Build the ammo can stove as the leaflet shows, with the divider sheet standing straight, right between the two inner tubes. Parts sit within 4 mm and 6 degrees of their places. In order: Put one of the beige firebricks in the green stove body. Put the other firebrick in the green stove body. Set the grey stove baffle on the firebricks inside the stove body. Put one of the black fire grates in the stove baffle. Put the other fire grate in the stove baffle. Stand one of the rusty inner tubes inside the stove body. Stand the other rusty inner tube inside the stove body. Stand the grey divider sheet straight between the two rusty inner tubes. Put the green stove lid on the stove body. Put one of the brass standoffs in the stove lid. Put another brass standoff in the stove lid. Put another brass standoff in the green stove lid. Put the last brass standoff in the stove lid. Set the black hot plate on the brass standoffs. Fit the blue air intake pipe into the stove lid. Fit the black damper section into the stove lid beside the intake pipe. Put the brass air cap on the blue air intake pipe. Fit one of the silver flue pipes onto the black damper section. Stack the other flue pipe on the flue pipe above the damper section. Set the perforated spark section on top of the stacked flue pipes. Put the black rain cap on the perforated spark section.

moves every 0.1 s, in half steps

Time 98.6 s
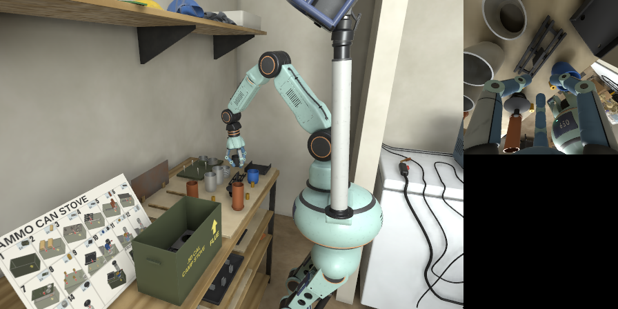C519 R509634596516599494596483479035t500474647i522513646m478513647e543509555

R500548548505520496500
R493538525
R494520508
R498506501502500501500
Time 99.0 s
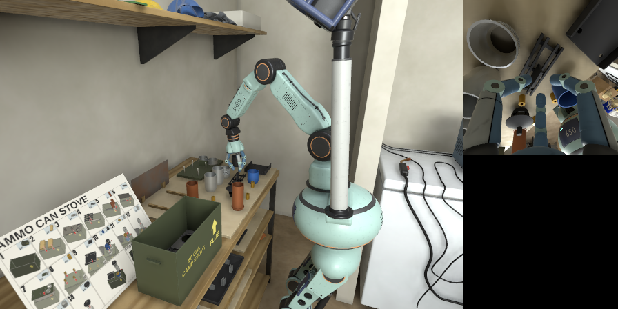C519 R509641602517598495595482474035t500474647i522513646m478513647e539516561

hold
R500500500
hold
hold
R499510496
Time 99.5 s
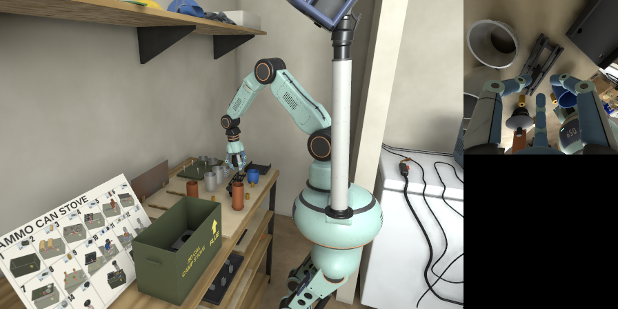C519 R509641601516599496595483473035t500474647i522513646m478513647e539516561

R500522492500502500500
R500530494
R499532498
R500526500
